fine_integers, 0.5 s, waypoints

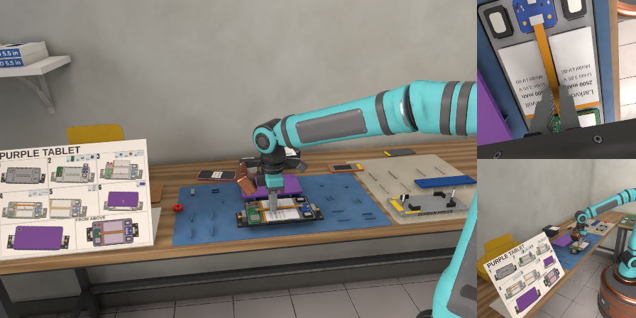R 446 306 46, 0 0 -100, -100 8 0, 9. Base. Camera -385 520 614, 89 -13 -43, -16 -99 -5
44600,30634,4609,-21262,23107,-34,904,0,0,0

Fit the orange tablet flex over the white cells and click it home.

44573,30577,4710,-21262,23106,-27,1404,-5,8,-2
